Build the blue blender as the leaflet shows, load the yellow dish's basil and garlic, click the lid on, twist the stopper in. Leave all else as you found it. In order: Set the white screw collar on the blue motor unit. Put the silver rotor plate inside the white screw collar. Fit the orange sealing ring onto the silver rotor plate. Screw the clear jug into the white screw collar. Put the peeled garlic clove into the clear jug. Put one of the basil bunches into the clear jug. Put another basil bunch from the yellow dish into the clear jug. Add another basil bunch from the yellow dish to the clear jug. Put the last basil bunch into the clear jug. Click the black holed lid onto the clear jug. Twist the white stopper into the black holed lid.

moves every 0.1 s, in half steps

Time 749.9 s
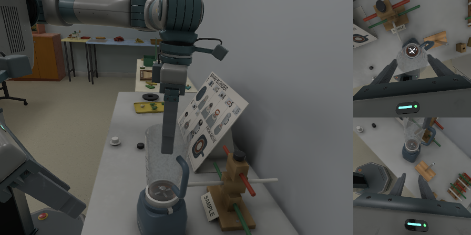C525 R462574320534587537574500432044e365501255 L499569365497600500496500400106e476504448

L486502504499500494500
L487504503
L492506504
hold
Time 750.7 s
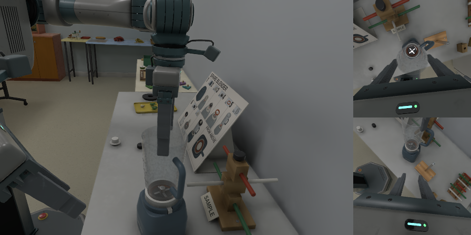C525 R462573320534587537574500432044e365501255 L497570365500600500493500400106e476504449

L497506503500592500500
L497506503500614500500
L497506503500628500500
L497506503500636500500
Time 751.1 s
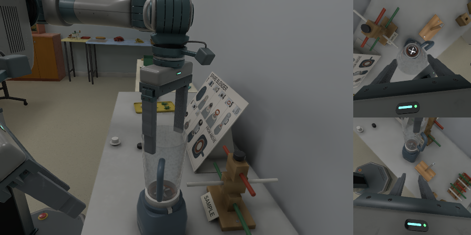C525 R462574320534587537574500432044e365501255 L497570365500600500441500420106e476504449

L497506503500638500500
L499506504500638500500
L499506504500638500500
L499506504500638500500
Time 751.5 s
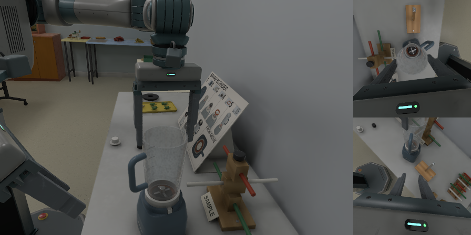C525 R462574320534587537574500432044e365501255 L497570365500600500401500483106e476504448

L499506504500638500500
L501506506500638500500
L501506506501638498500
L501506506500638497500
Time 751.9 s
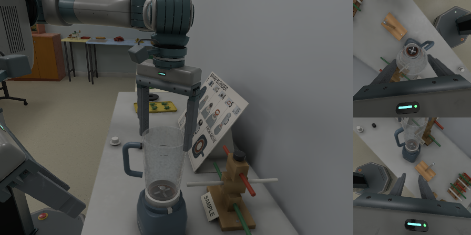C525 R462573320534587537574500432044e365501255 L497570365499600500417500556106e476504448

L501506506500638497500
L502506504498638499500
L502506504498638499500
L500506503500638497500
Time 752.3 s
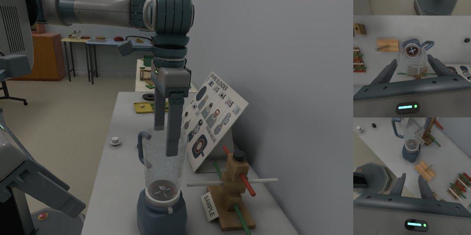C525 R462573320534587537574500432044e365501255 L497571366499600500480500598106e476504449

L500506503500638497500
L502506501500636497500
L502506501498636499500
L502506501498634499500
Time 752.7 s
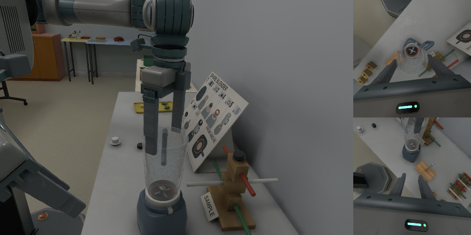C525 R462573320534587537574500432044e365501255 L497571366499600500553500585106e476504448

L502506501498620499500
L500506500498596499500
L500506500498562499500
hold
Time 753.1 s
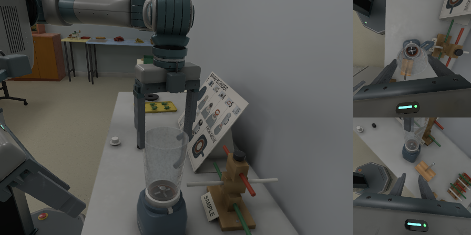C525 R462573320534587537574500432044e365501255 L497571366500600500590500543106e476504448

hold
hold
hold
hold
L499500502
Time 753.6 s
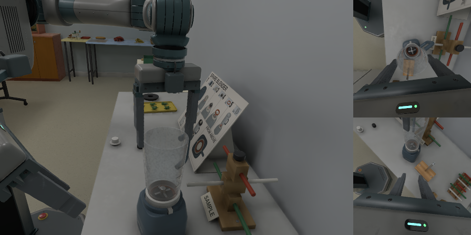C525 R462573320534587537574500432044e365501255 L497571366500600500593500538106e476504448

L497498503498500499522
hold
hold
hold
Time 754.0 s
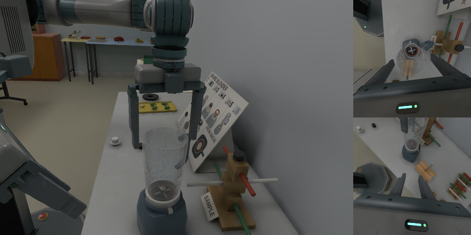C525 R462574319534587537574500432044e365501255 L497571366500600500593500538128e476504449

L497496503500496500500
L497494503500472500500
L499492502500440500500
L499494502500404500500
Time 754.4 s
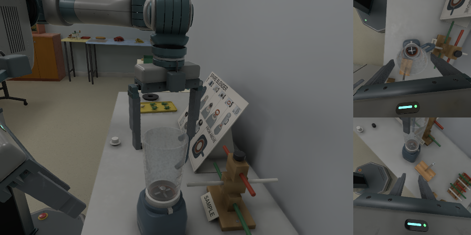C525 R462573319534587537574500432044e365501255 L497570366500600500584500554128e476503449

L497494503500380500500
L497496503500364500500
L497498503500358500500
L497498503498354499500
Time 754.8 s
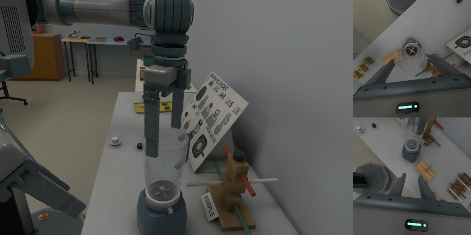C525 R462573320534587537574500432044e365501255 L497570366500600501525499597128e476503449

L497498503498354499500
L497498503498354499500
L497498503499354502500
L497498503499354502500
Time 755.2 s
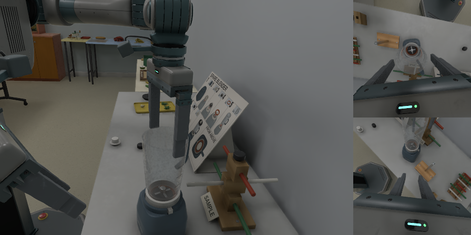C525 R462573320534587537574500432044e365501255 L497570366500600500446500584128e476503449

L499498502499354502500
L499498502500354500500
L499498502500354500500
L497498503500354500500
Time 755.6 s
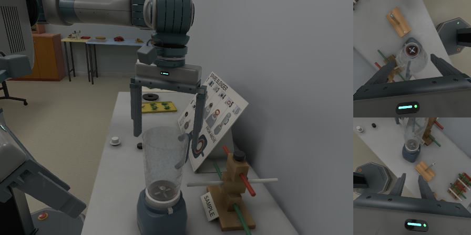C525 R462573320534587537574500432044e365501255 L497570366500600500402500519128e476503449

L497498503500354500500
L497498503500354500500
L497498503500354500500
L497498503500354500500e499508494
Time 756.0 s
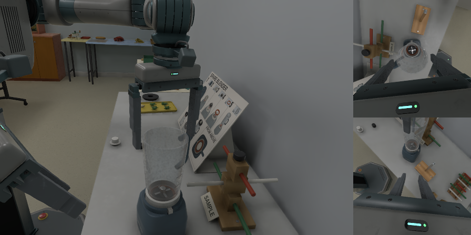C525 R462573320534587537574500432044e365501255 L497570366500600500419500441128e476502449

L497498503500354500500
L497498503500354500500
L497498503500354500500
L497498503500354500500
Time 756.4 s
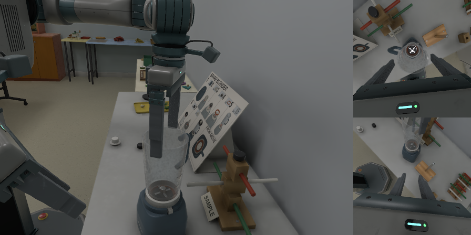C525 R462574320534587537574500432044e365501255 L497570366500600500478500403128e476503449

L499498502500354500500
L499498502500354500500
L497498503500354500500
L497500503500354500500
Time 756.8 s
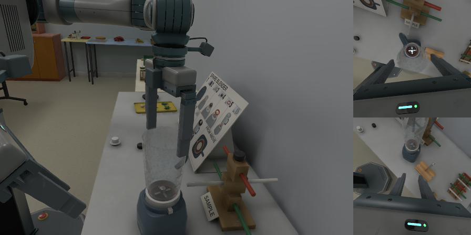C525 R462574320534587537574500432044e365501255 L497570366500600500556500417128e476503449

L497500503500358500500
L497500503500374500500
L497500503500398500470
L497500503500434500500
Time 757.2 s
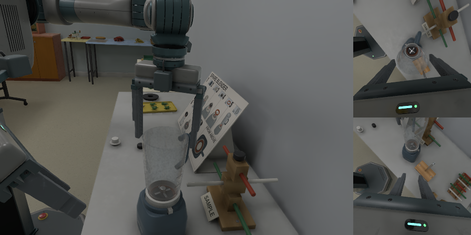C525 R462573320534587537574500432044e365501255 L497570366500600500598500480107e476503449

hold
hold
L497498503500496500500
hold
hold
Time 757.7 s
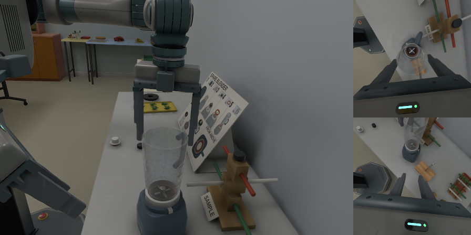C525 R462574320534587537574500432044e365501255 L497570366500600500599500490107e476503449

hold
L497502503500528500500
L499504502500558500500
L499508502500590500500
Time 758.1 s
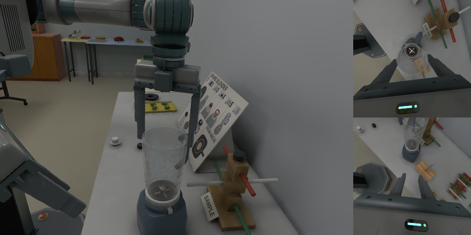C525 R462573320534587537574500432044e365501255 L497570366500600500596500472107e476503449

L499512502500610500500
L497514503500624500500
L497518503500630500500
L497518503500632500500
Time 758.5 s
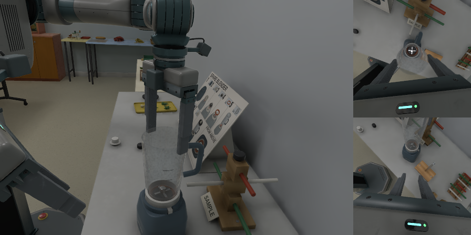C525 R462573320534587537574500432044e366501255 L497571366500600500558500418107e476503449

L497518503500632500500
L496518505500630500500
L496518505500630500500
L496518505500632500500
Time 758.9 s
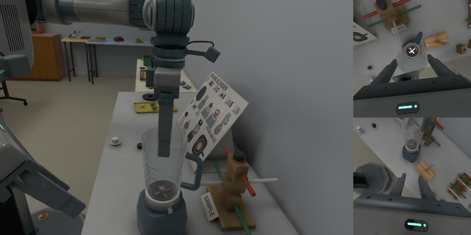C525 R462574320534587537574500432044e366501255 L497571365500600500489500401107e476503448

L496518505500632500500
L496518505500632500500
L496518505500630500500
L498518506500620500500
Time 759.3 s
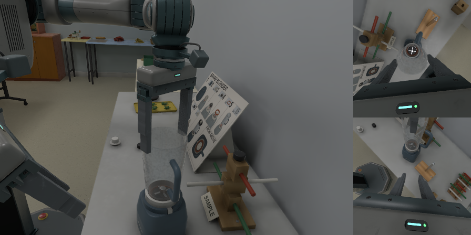C525 R462573320534587537574500432044e366501255 L497571365500600500426500433107e476503448

L498518506500608500500
L496518507500600500500
L496518507500596500500
L499518507500594500500
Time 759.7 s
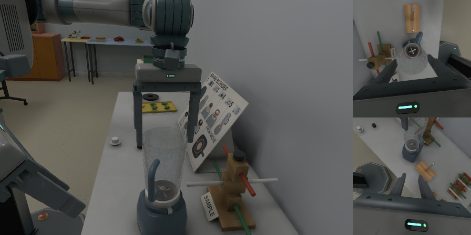C525 R462573320534587537574500432044e366501255 L497571365500600500401500483107e476503448

L499518507500592500500
L499518507500592500500
L499518507500592500500
L499518507500594500500
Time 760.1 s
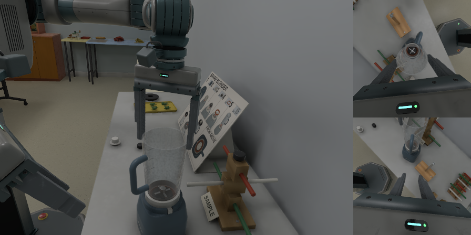C525 R462573320534587537574500432044e366501255 L497571365500600500406500534107e476503448

L499518507500594500500
L499518507500594500500
L499518507500592500500
L499518507500592500500
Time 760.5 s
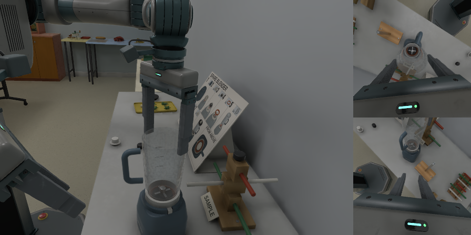C525 R462573320534587537574500432044e366501255 L497571365500600500435500576107e476503448

L501518506500592500500
L501518506500594500500
L500500503500488500500
hold
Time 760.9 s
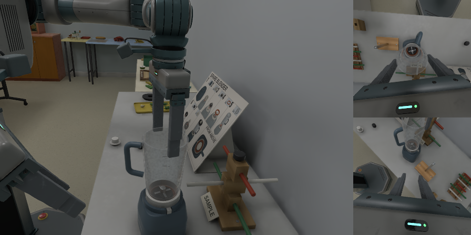C525 R462573320534587537574500432044e366501255 L497571365500600500460500592107e476503448

hold
hold
hold
hold
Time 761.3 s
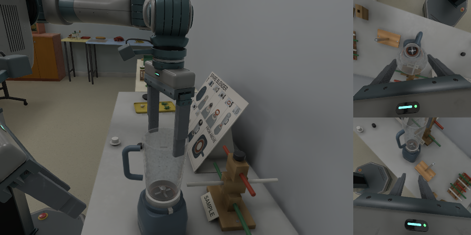C525 R462573319534587537574500432044e365501255 L497571365500600500446500584107e476503448

L497502503500500500500
L497506503500504500500
L497510503500510500500
L497512503500514500500
L497516503500520500500
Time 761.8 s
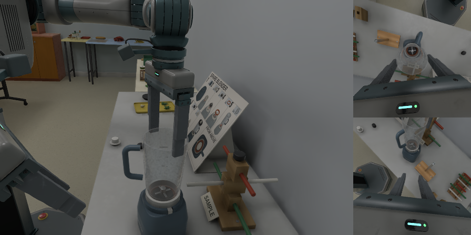C525 R462573320534587537574500432044e365501255 L497571365500600500449500586107e476503448

L497520503500522500500
L497520503500524500500
L497520503500524500500
hold
